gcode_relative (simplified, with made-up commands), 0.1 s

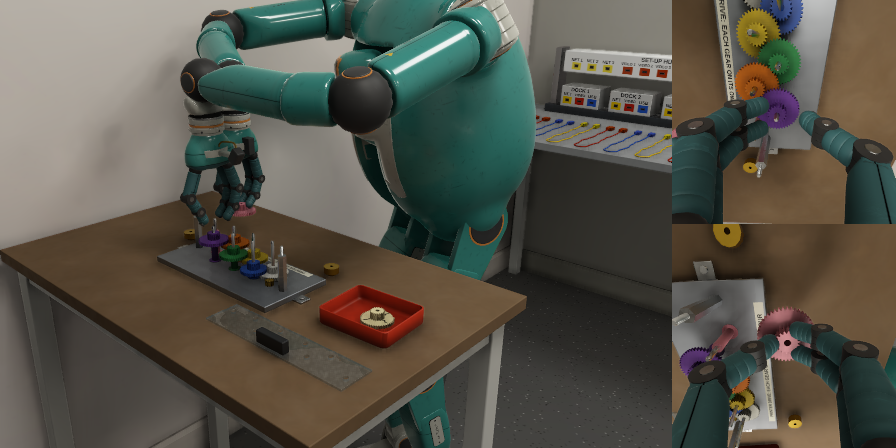R 417 15 91, -1 0 -100, -91 -41 1, 9, tips 0 -13 145, 12 13 147, -12 13 146. L 493 117 109, -1 0 -100, 91 41 -1, 27, tips 0 22 145, 12 -21 147, -12 -22 146. Base. Camera 741 1223 506, -38 -86 -35, -92 40 0

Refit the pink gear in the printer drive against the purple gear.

T1 G91 G1 X14.9 Y11.4 Z8.4 A0.0 B0.0 C0.0 S0.0
T2 G91 G1 X-0.3 Y19.9 Z-1.4 A0.0 B0.0 C0.0 S27.0
